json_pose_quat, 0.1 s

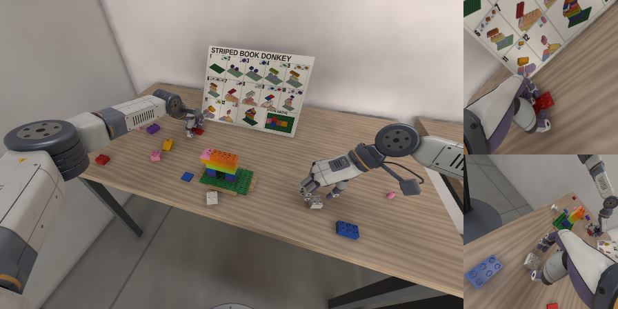R 403 -256 793, 0 0 -100, 5 100 0, 48, tips 15 15 124, 23 78 125, 6 79 125, -10 40 66, -21 39 60. L 760 126 746, 0 0 -100, -89 46 -1, 18, tips 17 -23 106, 17 -67 107, 6 -44 74, -10 -40 66, -21 -39 60. Base. Head -2 46. Camera 130 -3 1246, 70 -2 -71, -3 -100 0
{"right": {"position": [0.403, -0.256, 0.793], "rotation": [0.000, 0.024, 1.000, 0.001], "gripper": 0.048, "thumb": [0.015, 0.015, 0.124], "index": [0.023, 0.078, 0.125], "middle": [0.006, 0.079, 0.125], "ring": [-0.010, 0.040, 0.066], "little": [-0.021, 0.039, 0.060]}, "left": {"position": [0.760, 0.126, 0.746], "rotation": [0.001, -0.521, 0.854, -0.002], "gripper": 0.018, "thumb": [0.017, -0.023, 0.106], "index": [0.017, -0.067, 0.107], "middle": [0.006, -0.044, 0.074], "ring": [-0.010, -0.040, 0.066], "little": [-0.021, -0.039, 0.060]}, "base": [0.000, 0.000, 0.000], "head": [-0.034, 0.796]}

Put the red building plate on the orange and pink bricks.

{"right": {"position": [0.403, -0.256, 0.792], "gripper": 0.049, "thumb": [0.015, 0.014, 0.124], "ring": [-0.010, 0.040, 0.065]}, "left": {"position": [0.759, 0.127, 0.743], "rotation": [0.001, -0.521, 0.854, -0.001], "gripper": 0.015, "thumb": [0.017, -0.025, 0.105], "index": [0.017, -0.066, 0.106], "middle": [0.006, -0.044, 0.075], "ring": [-0.010, -0.040, 0.065]}}
